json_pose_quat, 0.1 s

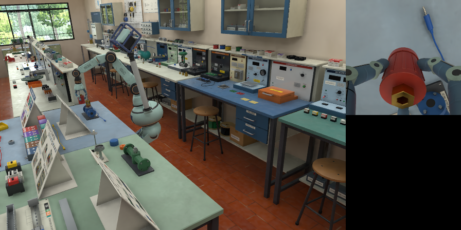R 489 17 965, 0 0 -100, -81 58 1, 48, tips 0 -32 146, 28 15 146, -28 16 146. Base. Camera 17 2607 1723, -14 -92 -37, -98 17 -5
{"arm": {"position": [0.489, 0.017, 0.965], "rotation": [0.001, 0.456, -0.890, -0.003], "gripper": 0.048, "thumb": [0.000, -0.032, 0.146], "index": [0.028, 0.015, 0.146], "middle": [-0.028, 0.016, 0.146]}, "base": [0.000, 0.000, 0.000]}

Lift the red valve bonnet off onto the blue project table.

{"arm": {"position": [0.489, 0.016, 0.922], "rotation": [-0.002, 0.437, -0.900, 0.001], "gripper": 0.033, "thumb": [0.000, -0.014, 0.139], "index": [0.005, 0.001, 0.136], "middle": [-0.006, 0.001, 0.135]}}
